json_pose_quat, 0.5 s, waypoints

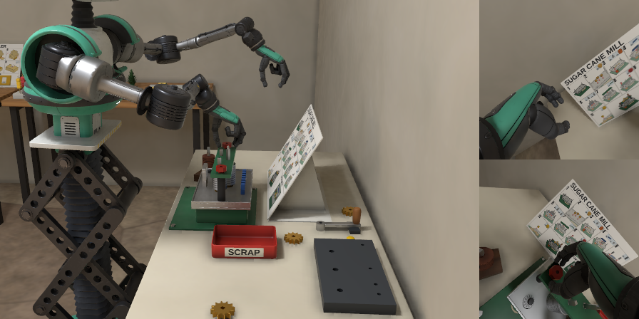R 414 121 183, 0 0 -100, 94 34 0, 40, tips 15 19 124, 24 74 125, 7 74 125, -10 39 65, -22 40 58. L 561 350 336, 0 0 -100, -100 1 0, 38, tips 16 -20 124, 24 -73 126, 6 -73 125, -10 -40 66, -22 -40 59. Base. Camera 538 -1520 692, -5 94 -33, 100 5 0
{"right": {"position": [0.414, 0.121, 0.183], "rotation": [0.003, -0.573, -0.819, 0.000], "gripper": 0.040, "thumb": [0.015, 0.019, 0.124], "index": [0.024, 0.074, 0.125], "middle": [0.007, 0.074, 0.125], "ring": [-0.010, 0.039, 0.065], "little": [-0.022, 0.040, 0.058]}, "left": {"position": [0.561, 0.350, 0.336], "rotation": [0.002, 0.702, -0.712, 0.000], "gripper": 0.038, "thumb": [0.016, -0.020, 0.124], "index": [0.024, -0.073, 0.126], "middle": [0.006, -0.073, 0.125], "ring": [-0.010, -0.040, 0.066], "little": [-0.022, -0.040, 0.059]}, "base": [0.000, 0.000, 0.000]}

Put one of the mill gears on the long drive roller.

{"right": {"position": [0.413, 0.120, 0.209], "index": [0.024, 0.074, 0.126], "ring": [-0.010, 0.040, 0.066], "little": [-0.021, 0.039, 0.060]}, "left": {"thumb": [0.015, -0.020, 0.124], "little": [-0.021, -0.040, 0.059]}}
